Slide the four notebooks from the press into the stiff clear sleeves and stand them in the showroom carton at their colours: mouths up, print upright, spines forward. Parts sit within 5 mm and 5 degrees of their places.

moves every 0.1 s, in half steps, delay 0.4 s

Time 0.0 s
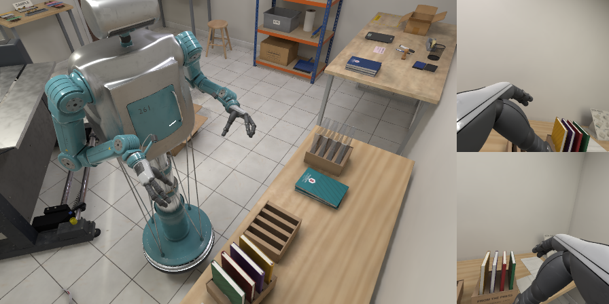C544 R447687396564574480510466407096t515488623i524605624m506606625e349691445 L507681464476541412414533539096t515512623i521394624m504394625e454678572

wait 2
Ri501500500
Ri502500500m501500500
Rm502500500
Rm502500500
hold
Ri501500500
hold
Ri501498501
Rt500505501i500491501m500494500
R502498501t500511501i500486501m500488500
Rt500512501i500488500m500488500
Rt500513500i500490499m500488500
Rt500512500i500489500m500488500
Rt500512500i500488500m500488500
Rt500513500i500487500m500488500
Rt500511500i500488500m500488500
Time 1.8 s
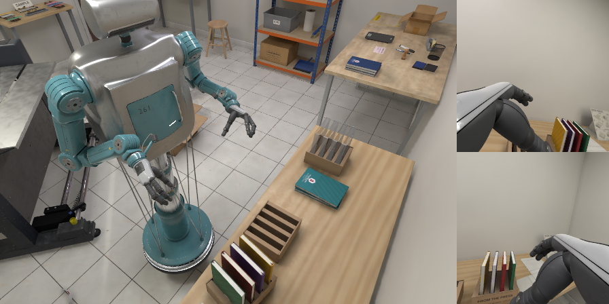C544 R447686396564574480510466407079t515499624i524591625m506595625e349691445 L507681464476541412414533539096t515512623i521394624m504394625e454678572

Rt500510500i500488500m500488500
Rt500509500i500495500m500488500
R499500497t500509500i500495500m500495500
R498506490499502502500t500503500m500496500
R491516475498506506500t500504500
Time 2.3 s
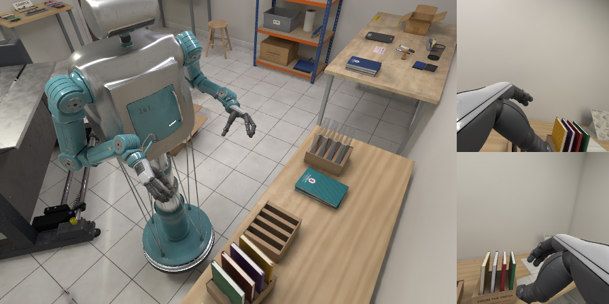C544 R447686396564574480510466407043t515517624i524573625m506577625e349691445 L507681464476541412414533539096t515512623i521394624m504394625e454678572

R481528451498510510500t500503499i500498499m500496499
R470538427496514516500t500501500i499500500m500499500
R455546404494520519500t500501500i500501500
R438550383495528522500
R418550364495534524500
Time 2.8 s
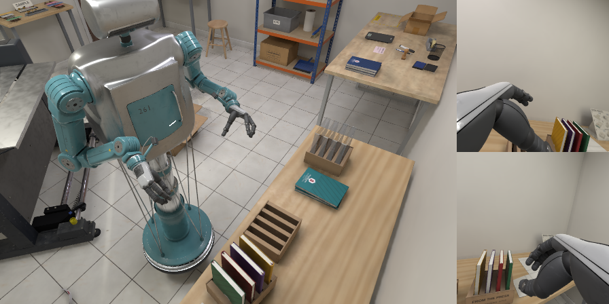C544 R446689393561576477508465407027t515525625i524567625m506567625e349691444 L507681464476541412414533539096t515512623i521394624m504394625e454678572

R393544345496538524500
R366534332497544523500
R339524330499552519500
R315510335500556515500
R293494347501560509500
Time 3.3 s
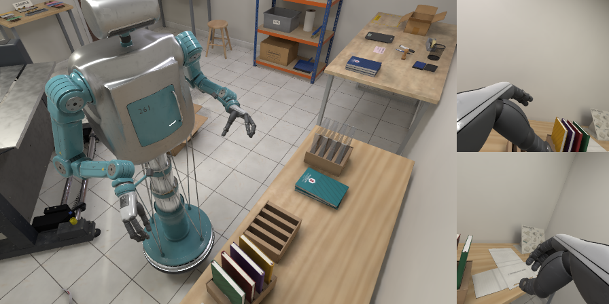C544 R429701363540584463494462408025t515527624i524567625m506567625e348690436 L507681464476541412414533539096t515512623i521394624m504394625e454678572

R277482365501564503500
R267474389502564496500
R266472416502564490500
R272470445502562484500
R287474471501558477500i500499500
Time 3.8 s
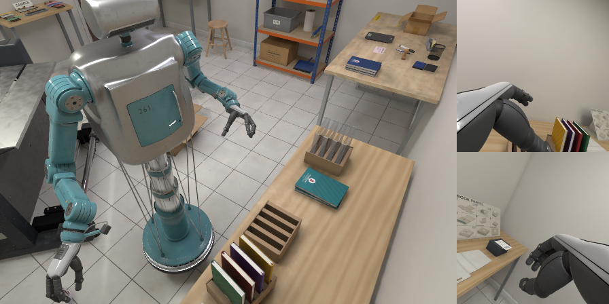C544 R381704321508588452457460419025t515527624i524567625m506567625e345687423 L507681464476541412414533539096t515512623i521394624m504394625e454678572

R308480492500554474500e489476463
R333490507499550471500e494478467
R359496517499544471500e493478471
R384502524497538471500e490480476
R408506523496532472500e491484481
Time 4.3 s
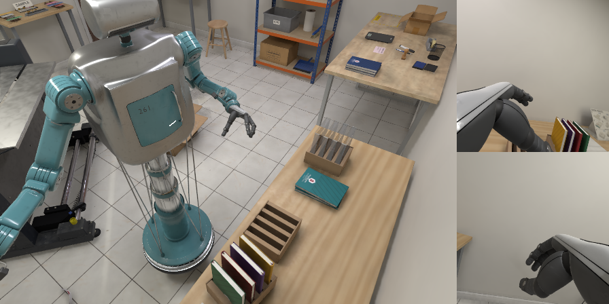C544 R323698304496589454416472453025t515527624i524567625m506567625e340680411 L506681464476541412414533539096t515512623i521394624m504394625e454678572

R431508521497524477500e493486484
R452506517498518484500
R471506512498512488500
R484504507
hold
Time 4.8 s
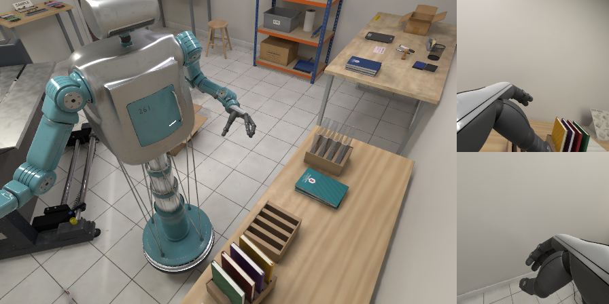C544 R291698309503588453401496485025t515527624i524566625m506567625e338675404 L506681464476541412414533539096t515512623i521394624m504394625e454678572

R500500500500502500500
hold
hold
R500500500
B501504504
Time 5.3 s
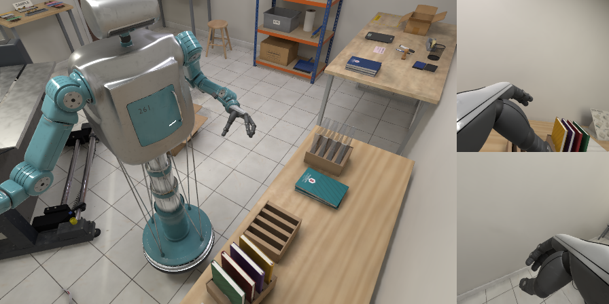C544 R286699311507587452400503492025t515527624i524566625m506567625e337673402 L506681464476541412414533539096t515512623i521394624m504394625e454677572

B504512512
B507521523
B510531533
B512540541
B514547549
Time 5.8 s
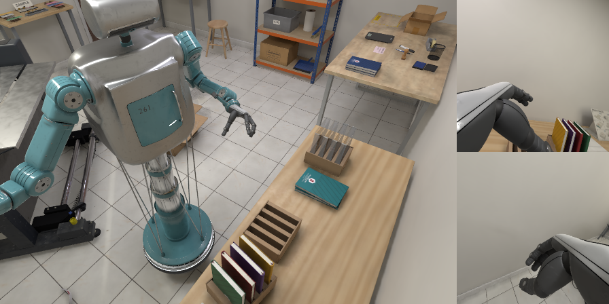C544 R288699311507587452400504492025t515527624i524566625m506567625e338673402 L507681465477541412413533538096t515512623i521394624m504394625e454677573

B516553556
B517559561
B518562565
B518564567
B518565568
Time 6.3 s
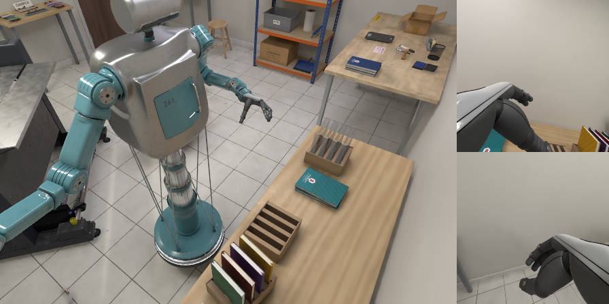C544 R335699305514587453403503477025t515527624i524566625m506567625e367673402 L529681490491541409409533524096t515512623i521394624m504394625e459677587

B518564567
B517561564
B516557560
B515552554
B514545547
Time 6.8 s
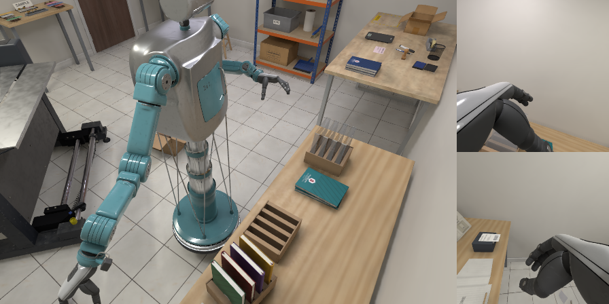C544 R415699311525587458411503454025t515527624i524566625m506567625e420673412 L555681538513541410405533501096t515512623i521394624m504394625e464677614

B511537539
B509528531
B506519521
B503509510
hold
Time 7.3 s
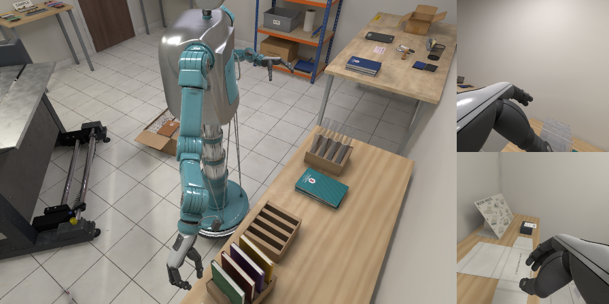C544 R477698331533587464423503436025t515527624i524566625m506567625e463673432 L568681583532541414407533481096t515512623i521394624m504394625e462677639

hold
R501510498 B500500500
R506518502
R510534506
R512550503498498499500
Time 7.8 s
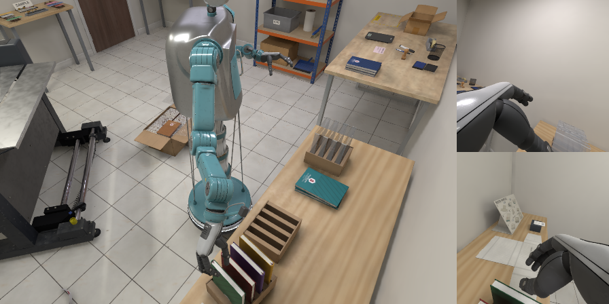C544 R492699338535587466426503432025t515527624i524566625m506567625e475673440 L569681594536541416409533476096t515512623i521394624m504394625e460677646

R513564501
R510568502499498497500
R507560503
R503550503
R500534500
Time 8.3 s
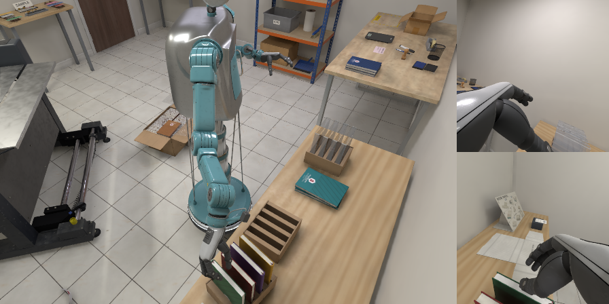C544 R494707338536587466427503432025t515527624i524566625m506567625e476674442 L569681594536541416409533476096t515512623i521394624m504394625e460677646

R498520499t500503500i500498500m500497500
R500508500t500505500i500496500m500495500
R500504500i500495500m500495500
Rt500505500i500495500m500495500
Rt500504500i500495500m500495500
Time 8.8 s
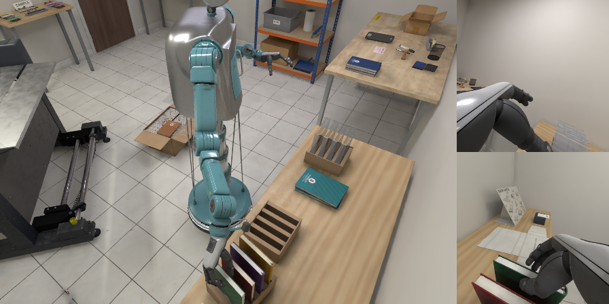C544 R495720338537587466428504431024t515527624i524566625m506567625e478676444 L569681594536541416409533476096t515512623i521394624m504394625e460677646

R500500500t500499500i500495500m500497500
Rt500506498i499498499m500498498
Rt501516495i499495498m500494497
Rt503526490i498492496m500491495
Rt503525490i498490496m500489495
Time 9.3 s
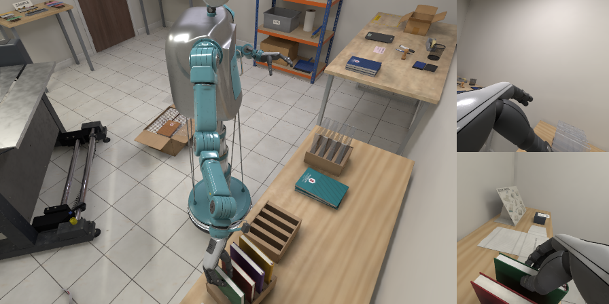C544 R495721338537587466428504431014t515531625i524560626m506560626e478676443 L569681594536541416409533476096t515512623i521394624m504394625e460677646

R500498500i498488496m499488495
R500496500t502523491
R500490500
R500484500
R500466500
R500442500
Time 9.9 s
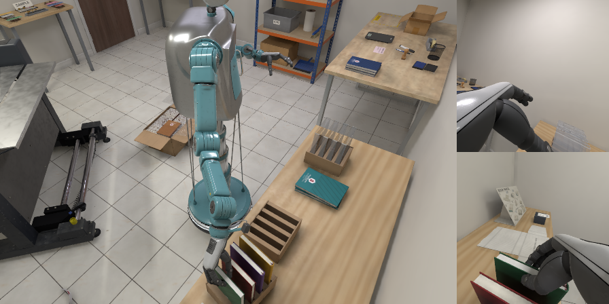C544 R495721338537587466428504431011t516534624i523560625m507560625e478676443 L569681594536541416409533476096t515512623i521394624m504394625e460677646

R500414500
R499396502e488488487
R499386502
R500384500
R500384500
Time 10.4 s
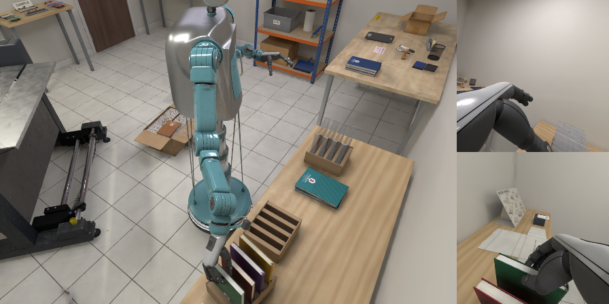C544 R495714338537587466428504431011t515534624i524560625m506560625e477676443 L569681594536541416409533476096t515512623i521394624m504394625e460677646

R500384500
R507388505500498500500
R518394514500494500500e501464470
R537414526499488502500
R559440541499482502500
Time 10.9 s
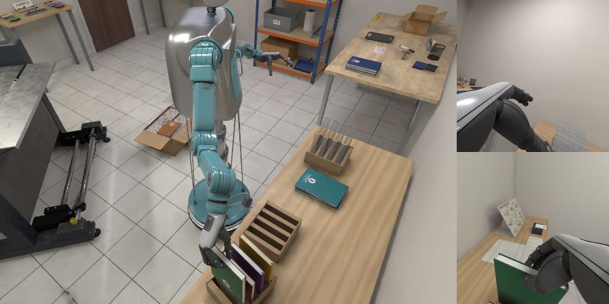C544 R495686338537586466428504431011t515534624i524560625m506560625e476671438 L569681594537541416409533476096t515512623i521394624m504394625e460677646

R577466554499478502500
R588486560499476502500
R591498562501474503500
R593502564501472503500e516514513
R592502566499472502500e514512512
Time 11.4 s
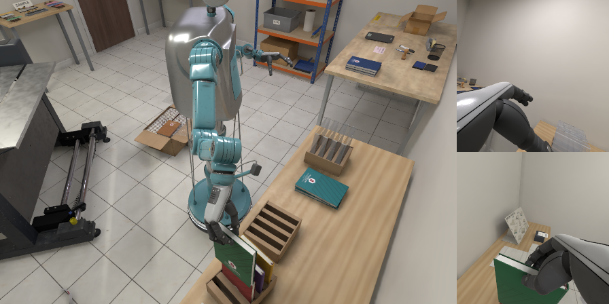C544 R502662344538587468433502426011t515534624i524560625m506560625e478664432 L569681594537541416409533476096t515512623i521394624m504394625e460678646

R591502568499472502500e519512512
R591502568499474502500e523510512
R590502570499472502500e524508510
R588500571499472502500
R585500572499472502500
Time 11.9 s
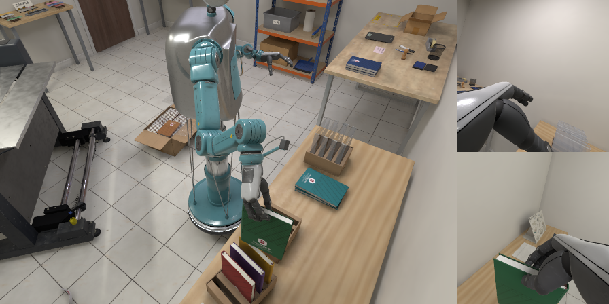C544 R526661360542588477452500412011t515534624i524560625m506560626e483668436 L569681594537541416409533476096t515512623i521394624m504394625e460677646

R584502574499472502500t504523491i498488495m500488494
R583502576499472502500
R581502577497472501500
R579502580497472501500
R577502581497472501500e530502512
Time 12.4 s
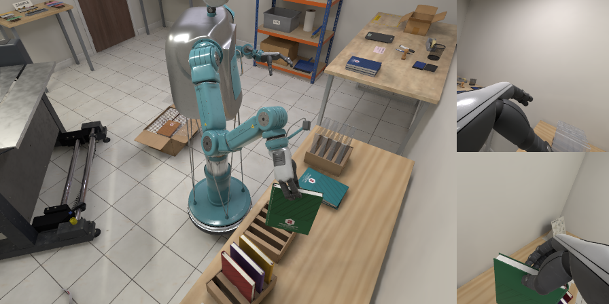C544 R550662379544589487474498403011t515534624i524560625m506560626e489670439 L569681594536541416409533476096t515512623i521394624m504394625e460678646

R576502583499472502500
R574502583499470502500
R573502584498470499500
R572504588498472499500
R568504591497472501500
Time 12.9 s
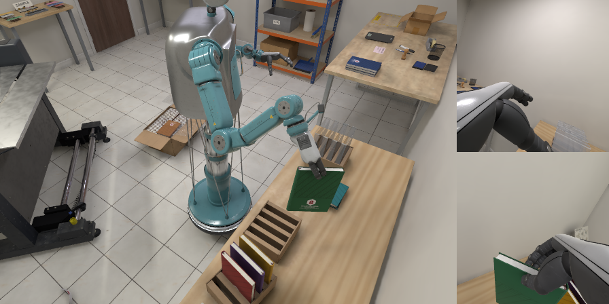C544 R571663399545589496499496400011t516534624i524560625m507560625e498671442 L569681594537541416409533476096t515512623i521394624m504394625e460678646

R563502593497472501500
R558500595497472501500
R550498599498474499500e532498526
R544498603498476499500
R538496607498476499500
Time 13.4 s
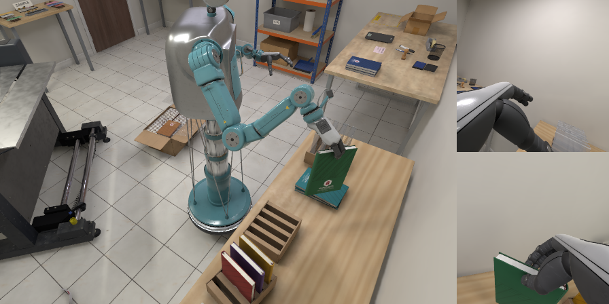C544 R590665422543590506525494403011t516534624i524560625m507560625e508671448 L569681594537541416409533476096t515512623i521394624m504394625e460678646

R536494608497476501500
R530494610497478501500
R526494610498480499500
R521494611498480499500
R517492611498480499500e529496540
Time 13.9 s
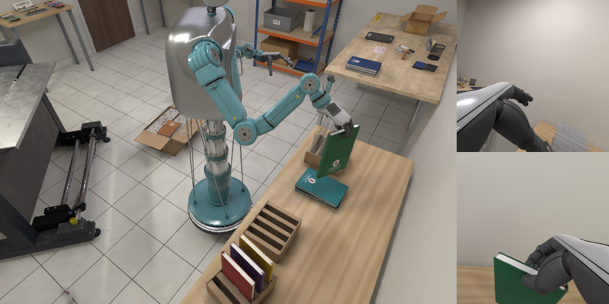C544 R604665449541590513547492412011t516534624i524560625m507560625e517672456 L569681594536541416409533476096t515512623i521394624m504394625e460677646

R514492612496480500500
R512490613496482498500
R510490612498482499500e530480527
R509490614498482499500e534464507
R508490612498482499500e539454501
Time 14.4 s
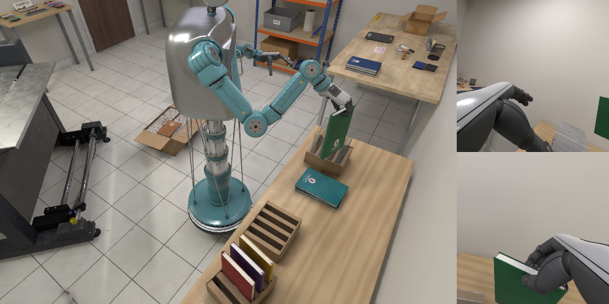C544 R611664478537591518562490422011t516534624i524560625m507560625e526671468 L569681594536541416409533476096t515512623i521394624m504394625e460678646

R508490612498482499500e542450509
R506494606497484501500e541452515
R500496600496486498500e533464531
R492504581493488497500e517486537
R482514560487494495500e506500533
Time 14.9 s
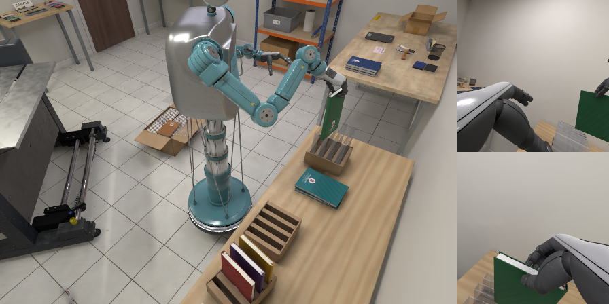C544 R614662508535591521574487434011t516534624i524560625m507560625e534665474 L569681594536541416409533476096t515512623i521394624m504394625e460677646

R479520535486498497500
R482516518491500496500
R491508507494500498500
hold
hold
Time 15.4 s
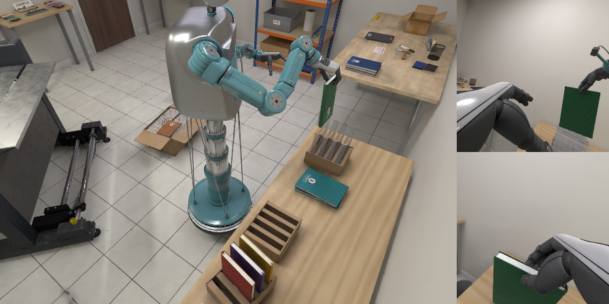C544 R613663531534592518580482443011t516534624i524560625m507560625e541658482 L569681594536541416409533476096t515512623i521394624m504394625e460677646

R502498496
R505500493498500499500
R506502490
R506502490m498487494
R504506495
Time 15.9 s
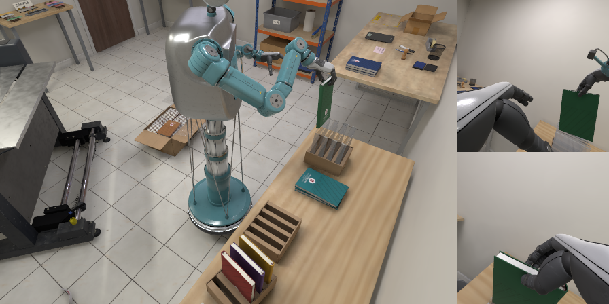C544 R611665533535592514580478444011t516534624i524560625m507560625e541659483 L569681594536541416409533476096t515512623i521394624m504394625e460677646

R500508500
R497508503
R496506505
R495504507
R494502508
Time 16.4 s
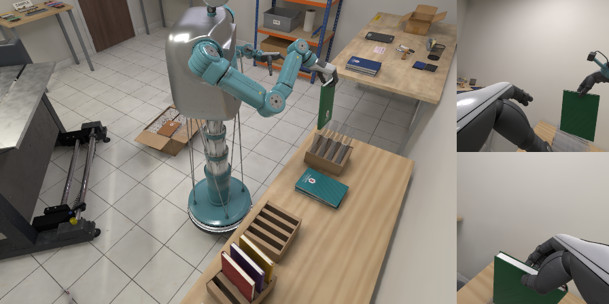C544 R612666531536593513580477444011t516533624i524560625m506559625e540659482 L569681594536541416409533476096t515512623i521394624m504394625e460677646

R493502512
R494502515
R496500516
R498500514
R504504510
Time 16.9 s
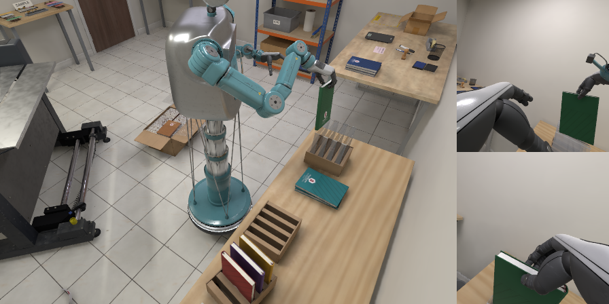C544 R611668532536592513580477444011t516533624i524560625m505559625e540660483 L569681594536541416409533476096t515512623i521394624m504394625e460677646

R510506508502500501500
R507504505
Rt501523492i498488496m500489494
hold
hold
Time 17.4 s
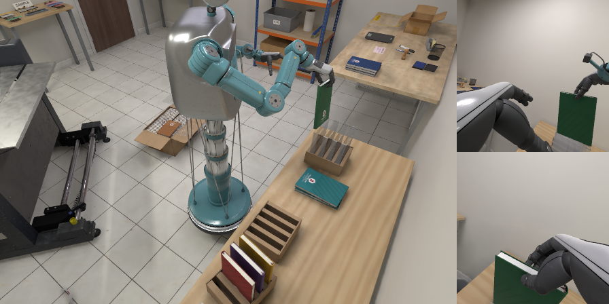C544 R611669536536592513580477444011t516533624i524560625m505559625e540661485 L569681594536541416409533476096t515512623i521394624m504394625e460677646

R500490500
R501478498
R499462493
R496454488
R497466481
R496488479
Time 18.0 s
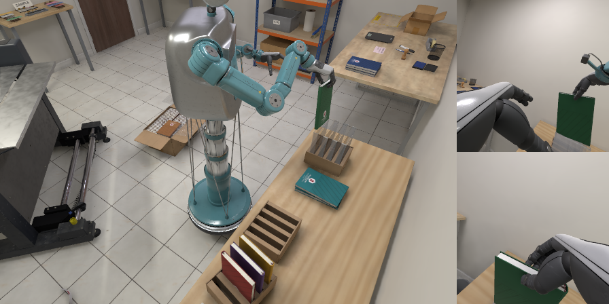C544 R612670537535593514580478444011t516533624i524560625m506559625e540661486 L569681594536541416409533476096t515512623i521394624m504394625e460677646

R498506484e497502481
R499512493e496502488
R500508500
hold
hold
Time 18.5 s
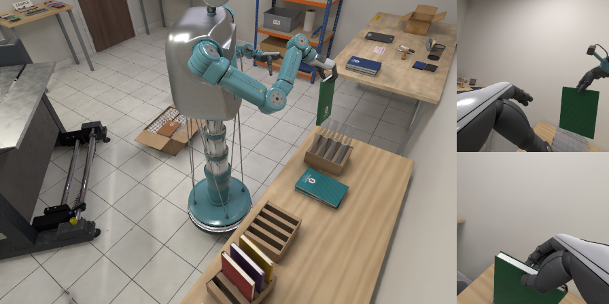C544 R611662533535592514580478444011t516533624i524560625m506559625e542658484 L569681594536541416409533476096t515512623i521394624m504394625e460677646

hold
hold
hold
R500498500
R501500498498498499500
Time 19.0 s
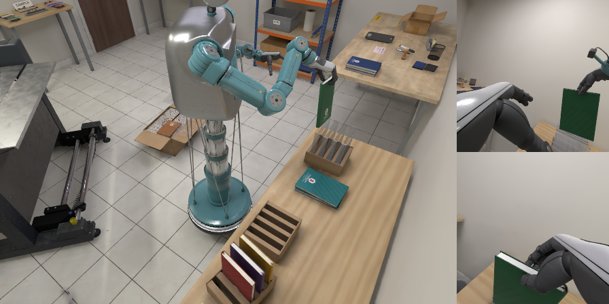C544 R611664532535593514580478444011t516533624i524560625m506559625e541659483 L569681594536541416409533476096t515512623i521394624m504394625e460677646

R503502497496496498500
R504502495497496497500
R504502495
R503502497498498499500
R500506500
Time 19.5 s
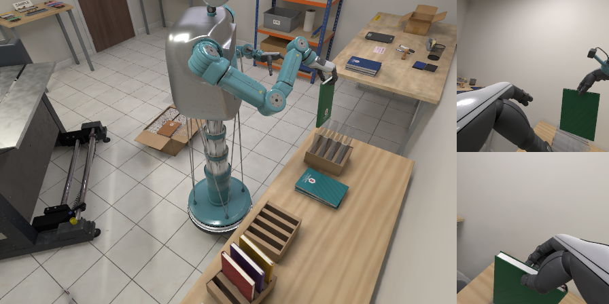C544 R611664532535593514580478445011t516533624i524560625m506559625e541659483 L569681594536541416409533476096t515512623i521394624m504394625e460677646

R499510502
R497512503
R496510505
R495506507t500523491
R494504510
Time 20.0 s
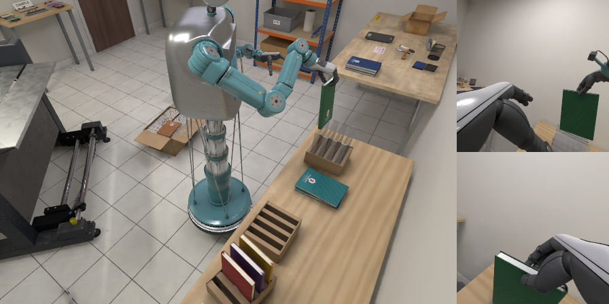C544 R612666532536592513581476447011t516533624i524560625m506559625e541659481 L569681594536541416409533476096t515512623i521394624m504394625e460677646

R493502512
R495500513
R497500514
R498500514
R504504512502500501500
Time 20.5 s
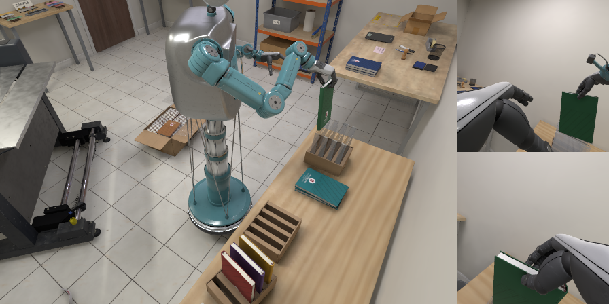C544 R612668533536592513581476447011t515534624i524560625m506560625e540660482 L569681594536541416409533476096t515512623i521394624m504394625e460677646

R510506508
hold
R502500501
hold
hold
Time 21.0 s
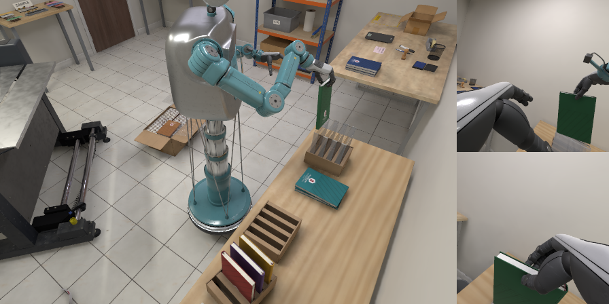C544 R611669537536592514581476447011t515534624i524560625m506560625e540661485 L569681594536541416409533476096t515512623i521394624m504394625e460677646

hold
R508504486513498505500
R515510469523498512500
R516516457530500512500
R515520454528500510500
R509526456527500507500e478518459
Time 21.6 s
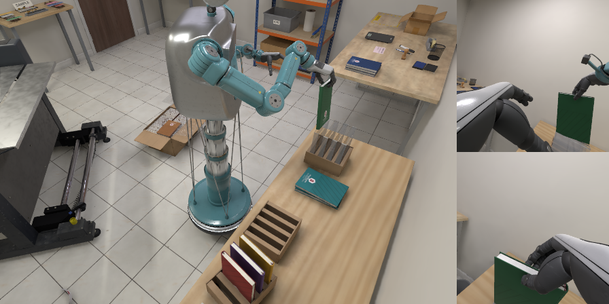C544 R612670537536592514581477447011t515534624i524560625m506560625e540661485 L569681594536541416409533476096t515512623i521394624m504394625e460677646

R506530459522502505500e477516462
R504536469516502504500
R502544479509500504500
R499556491506500502500
R500564496
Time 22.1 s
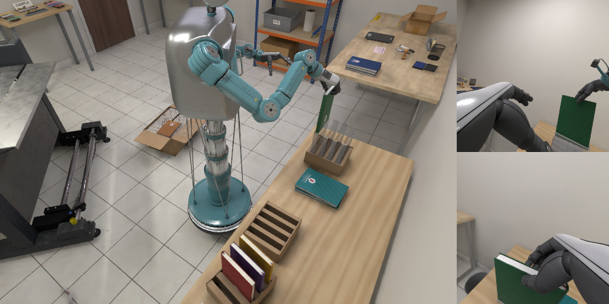C544 R615675528527589536583497444011t515533624i524560625m506560625e535665477 L569681594536541416409533476096t515512623i521394624m504394625e460677646

R500578500
R500588500
R497588501e478522502
R498580499
R498568499
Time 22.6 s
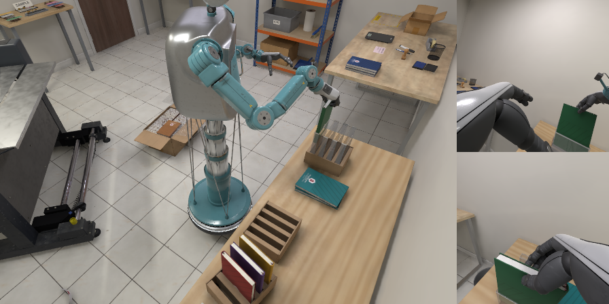C544 R616688524525586543583504444011t514533624i523560625m506560625e529670473 L569681594536541416409533476096t515512623i521394624m504394625e460677646

R497556501t503523491
R500542500
R500532500t502517494i499491497m500491496
R500518500t500506498i500497499m500497499
R500506500t500499500i500501500m500501500
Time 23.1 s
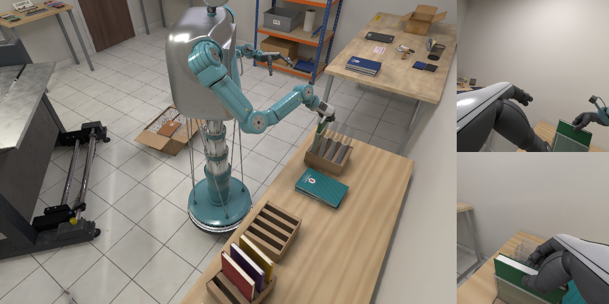C544 R616710524525587543583504444011t514533624i523560625m506560625e523676474 L569681594536541416409533476096t515512623i521394624m504394625e460677646

Rt500499500i500502500m500502500
Rt500499500i500502500m500503501
Rt500499500i500503500m500504501
Rt500495500i500505500m500507501
Rm500508501
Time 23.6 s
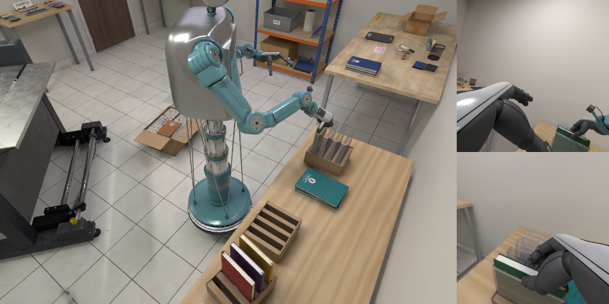C544 R616717524526586543583504444013t514532624i524560625m506560625e522678476 L569681594537541416409533476096t515512623i521394624m504394625e460677646

Rt501497500m500508501
Rm500503501
R500494500m500499500
R500482500
R500464494
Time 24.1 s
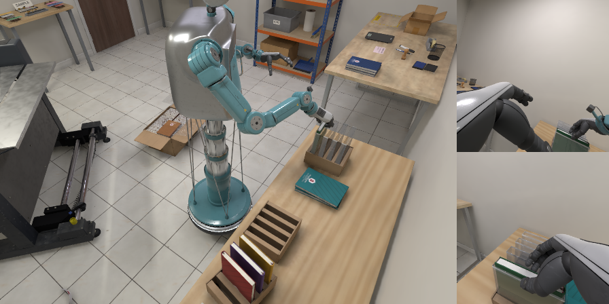C544 R616717524525586543583504444023t514527625i524565625m506566625e522678476 L569681594536541416409533476096t515512623i521394624m504394625e460677646

R496450483500504500500
R487454462500510500500e494494467
R472474437500516500500e475502455
R461492417500522500500e459508448
R454498403500526500500e449510444
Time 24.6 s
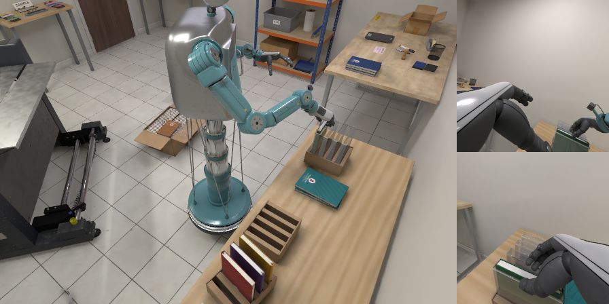C544 R616714523525586544583504444025t515527625i524566625m506567625e522677475 L569681594536541416409533476096t515512623i521394624m504394625e460677646

R451498398499526502500e445506445
R451498398499526502500e444502447
R453500398500528500500e445498449
R453500398500528500500e444494451
R453498398498528499500e446490452
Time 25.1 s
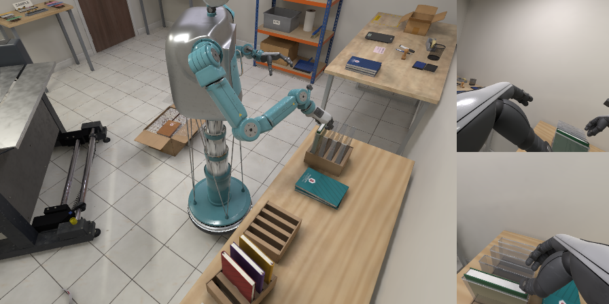C544 R608707506532586539573504431025t515527625i524566625m506567625e515678464 L569681594536541416409533476096t515512623i521394624m504394625e460678646

R453498398497528501500
R451500398499528502500
R451500400500526500500
R447500402500526500500e444474457
R445500404499528502500e445470460
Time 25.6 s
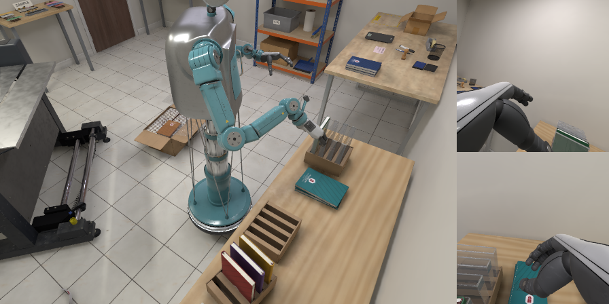C544 R596706479541586530554504416025t515527625i524566625m506567625e500677450 L569681594536541416409533476096t515512623i521394624m504394625e460677646

R442498405499528502500e446468463
R440498404498528499500e445466466
R439498406498528499500e444464468
R439500406500528500500e449462472
R439500406499528502500e452462476
